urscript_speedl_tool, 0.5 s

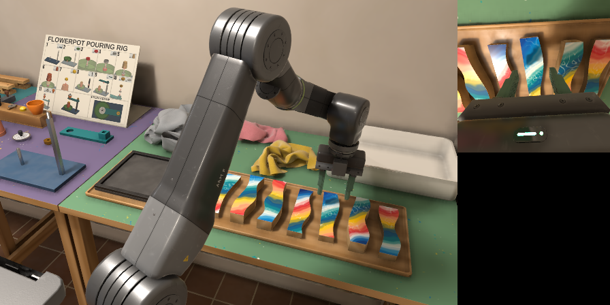R 283 586 798, 0 100 0, 96 0 -28, 57. Base. Camera 655, 1 51 86, 100 -2 0

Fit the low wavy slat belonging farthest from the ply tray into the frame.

speedl(in_tool([0.000, 0.001, 0.078, 0.00, 0.00, 0.00]), a=5)
rq_move(123)
set_base([0.000, 0.000, 0.000])
